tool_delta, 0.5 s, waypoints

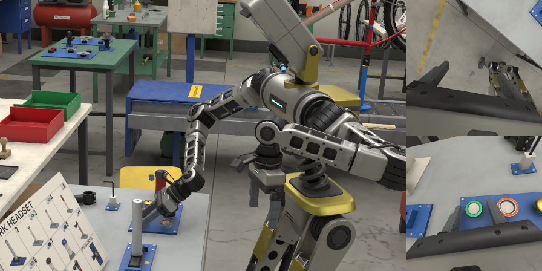R -155 909 1852, -76 64 -9, -11 0 99, 56. L 172 630 1339, 0 100 0, -29 0 96, 110. Base. Camera 1662, 1 31 95, 100 -5 0

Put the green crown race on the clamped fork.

R510499493500500500474 L500500500 B500500500
